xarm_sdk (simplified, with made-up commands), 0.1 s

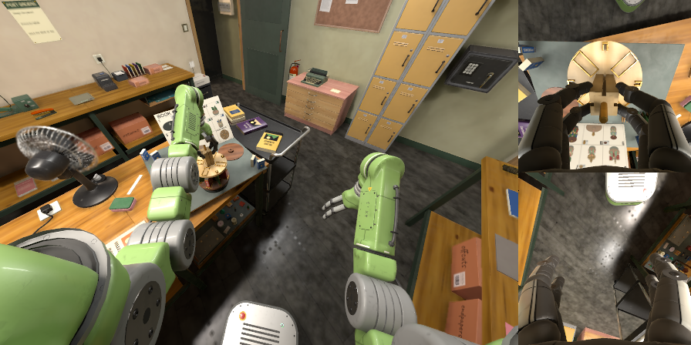R 468 -248 211, 0 0 -100, 0 100 0, 126, tips 18 -74 147, 18 74 147, -18 74 147, -18 -74 147. L 656 357 265, 1 0 -100, -73 68 -1, 31, tips 19 23 146, 18 -25 146, -18 -24 146, -18 23 146. Base. Head 10 48. Camera 109 13 793, 66 12 -74, 17 -98 0
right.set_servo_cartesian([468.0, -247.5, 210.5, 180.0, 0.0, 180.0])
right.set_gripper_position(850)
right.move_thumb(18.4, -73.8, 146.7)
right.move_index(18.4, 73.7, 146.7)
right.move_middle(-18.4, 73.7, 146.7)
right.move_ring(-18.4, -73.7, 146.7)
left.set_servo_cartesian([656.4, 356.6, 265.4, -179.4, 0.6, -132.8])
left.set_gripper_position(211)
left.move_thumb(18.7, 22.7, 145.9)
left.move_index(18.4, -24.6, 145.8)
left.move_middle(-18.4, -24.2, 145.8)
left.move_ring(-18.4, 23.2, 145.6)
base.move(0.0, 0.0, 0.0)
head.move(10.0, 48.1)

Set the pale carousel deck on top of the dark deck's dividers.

right.set_servo_cartesian([468.8, -246.9, 210.5, 180.0, -0.1, 180.0])
left.set_servo_cartesian([655.7, 356.3, 255.7, -179.6, 0.1, -132.8])
left.set_gripper_position(112)
left.move_thumb(18.7, -7.3, 131.9)
left.move_index(18.4, 17.9, 122.5)
left.move_middle(-18.4, 18.1, 122.6)
left.move_ring(-18.4, -18.2, 124.1)
base.move(-0.2, 0.0, 0.0)
